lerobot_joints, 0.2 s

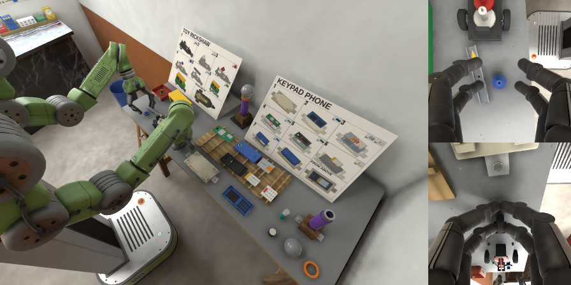R joints -13 -18 53 75 149 133 -32, 445 -38 26, 0 31 -95, -100 -2 -1, 0, tips 18 -6 146, 18 7 146, -18 12 146, -18 -11 147. L joints 21 -25 64 72 133 163 96, 416 220 60, 0 -42 -91, -100 1 0, 46, tips 18 31 146, 18 -31 146, -18 -31 147, -18 31 147. Torso joints 686. Base. Camera 259 -537 721, 35 47 -81, 79 -61 -1
{"right_j1.pos": -12.6, "right_j2.pos": -18.0, "right_j3.pos": 52.7, "right_j4.pos": 75.4, "right_j5.pos": 149.3, "right_j6.pos": 132.8, "right_j7.pos": -31.7, "right_grip.pos": 0, "right_thumb_x.pos": 18.4, "right_thumb_y.pos": -6.1, "right_thumb_z.pos": 146.2, "right_index_x.pos": 18.4, "right_index_y.pos": 7.0, "right_index_z.pos": 146.1, "right_middle_x.pos": -18.4, "right_middle_y.pos": 12.3, "right_middle_z.pos": 146.4, "right_ring_x.pos": -18.4, "right_ring_y.pos": -11.4, "right_ring_z.pos": 146.7, "left_j1.pos": 20.9, "left_j2.pos": -25.5, "left_j3.pos": 64.1, "left_j4.pos": 72.4, "left_j5.pos": 132.8, "left_j6.pos": 163.3, "left_j7.pos": 96.3, "left_grip.pos": 37, "left_thumb_x.pos": 18.5, "left_thumb_y.pos": 31.2, "left_thumb_z.pos": 146.3, "left_index_x.pos": 18.4, "left_index_y.pos": -30.8, "left_index_z.pos": 146.4, "left_middle_x.pos": -18.4, "left_middle_y.pos": -31.0, "left_middle_z.pos": 146.7, "left_ring_x.pos": -18.4, "left_ring_y.pos": 30.8, "left_ring_z.pos": 146.8, "t1.pos": 686.0, "forward.pos": 0.0, "left.pos": 0.0, "turn_left.pos": 0.0}

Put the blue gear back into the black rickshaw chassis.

{"right_j1.pos": -12.7, "right_j2.pos": -17.9, "right_j3.pos": 52.5, "right_j4.pos": 75.3, "right_j5.pos": 149.2, "right_j6.pos": 132.7, "right_j7.pos": -31.6, "right_grip.pos": 0, "right_thumb_x.pos": 18.4, "right_thumb_y.pos": -4.0, "right_thumb_z.pos": 145.2, "right_index_x.pos": 18.4, "right_index_y.pos": 3.2, "right_index_z.pos": 144.4, "right_middle_x.pos": -18.4, "right_middle_y.pos": 6.0, "right_middle_z.pos": 144.2, "right_ring_x.pos": -18.4, "right_ring_y.pos": -4.8, "right_ring_z.pos": 144.5, "left_j1.pos": 21.0, "left_j2.pos": -24.9, "left_j3.pos": 62.9, "left_j4.pos": 72.9, "left_j5.pos": 133.3, "left_j6.pos": 162.7, "left_j7.pos": 96.6, "left_grip.pos": 30, "left_thumb_x.pos": 18.5, "left_thumb_y.pos": 27.6, "left_thumb_z.pos": 146.3, "left_index_x.pos": 18.4, "left_index_y.pos": -26.1, "left_index_z.pos": 146.4, "left_middle_x.pos": -18.4, "left_middle_y.pos": -25.5, "left_middle_z.pos": 145.9, "left_ring_x.pos": -18.4, "left_ring_y.pos": 25.4, "left_ring_z.pos": 145.9, "t1.pos": 685.9, "forward.pos": 0.1, "left.pos": 0.0, "turn_left.pos": 0.0}
